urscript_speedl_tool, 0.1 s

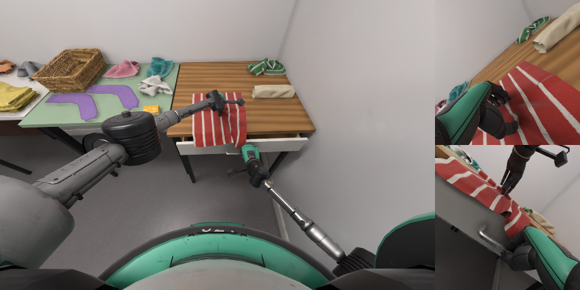R 129 637 383, -2 90 43, -4 -43 90, 0, tips 17 44 124, 21 53 126, 7 47 123, -12 50 122, -28 60 109. L 16 527 591, 2 98 20, -5 20 -98, 45, tips 15 -17 124, 21 -77 126, 4 -77 126, -13 -78 121, -28 -80 109. Base. Head 0 52. Camera 1348, 0 82 57, 100 0 0

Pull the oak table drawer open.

speedl(in_tool([0.002, -0.108, -0.051, 0.00, 0.00, 0.00]), a=5) # right
rq_move(255) # right
set_thumb([0.000, 0.000, 0.000]) # right
set_index([0.000, 0.000, 0.000]) # right
set_middle([0.000, 0.000, 0.000]) # right
set_ring([0.000, 0.000, 0.000]) # right
set_little([0.000, 0.000, 0.000]) # right
speedl(in_tool([0.000, 0.000, 0.000, 0.00, 0.00, 0.00]), a=5) # left
rq_move(136) # left
set_thumb([0.000, 0.000, 0.000]) # left
set_index([0.000, 0.000, 0.000]) # left
set_middle([0.000, 0.000, 0.000]) # left
set_ring([0.000, 0.000, 0.000]) # left
set_little([0.000, 0.000, 0.000]) # left
set_base([0.000, 0.000, 0.00])
set_head([0.00, 0.00])
